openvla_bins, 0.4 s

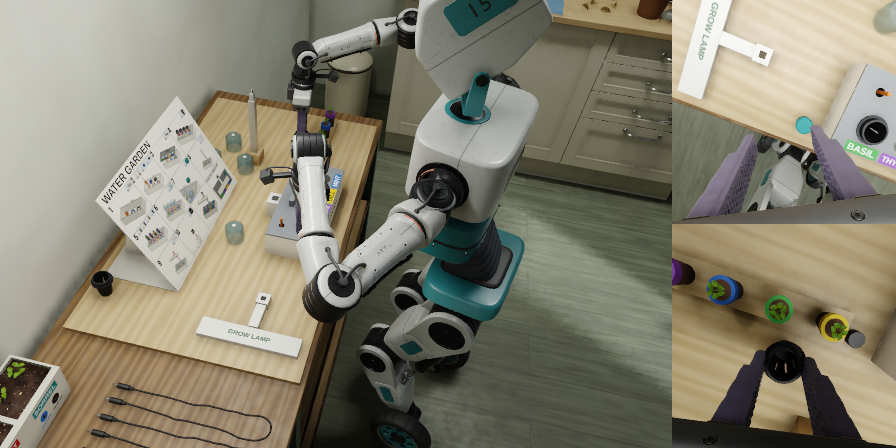R -103 -278 1751, -7 70 71, -5 71 -70, 41. L -69 35 1307, -6 70 71, -30 -69 66, 61. Base. Camera 1148, 6 -70 -71

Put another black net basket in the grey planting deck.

146 122 59 130 95 93 77 128 128 128 128 128 128 121 128 128 128
